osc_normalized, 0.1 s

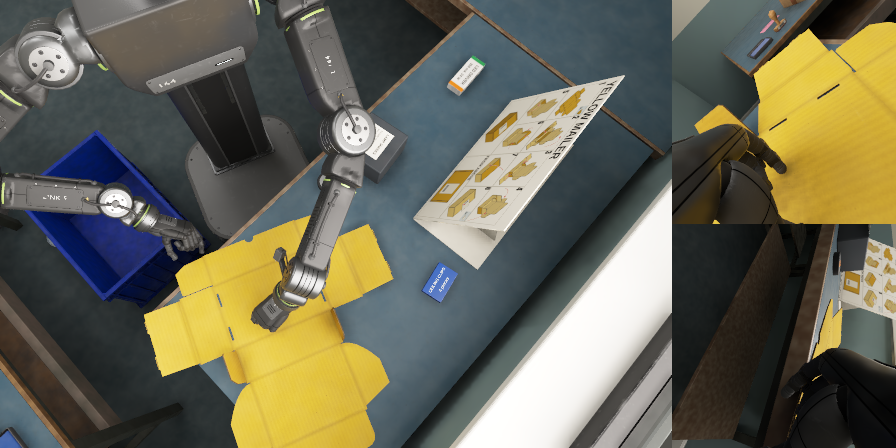R 367 -200 -4, 67 -14 -73, 17 98 -4, 33, tips 13 8 105, 13 71 106, 5 36 62, -8 34 56, -18 33 50. L 578 -69 15, 0 0 -100, -24 97 0, 33, tips 12 -8 104, 13 -71 105, 5 -37 63, -8 -34 55, -18 -33 50. Base. Camera 704 26 1045, -24 11 -96, 41 91 1

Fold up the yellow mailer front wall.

[0.015, 0.004, 0.009, 0.001, -0.020, -0.003, 0.18, 0.000, 0.000, 0.000, 0.000, 0.000, 0.000, 0.000, 0.000, 0.000, 0.000, 0.000, 0.000, 0.000, 0.000, 0.000, 0.000, 0.000, 0.000, 0.000, 0.000, 0.000, 0.18, 0.000, 0.000, 0.000, 0.000, 0.000, 0.000, 0.000, 0.000, 0.000, 0.000, 0.000, 0.000, 0.000, 0.000, 0.000, 0.000, 0.000, 0.000]
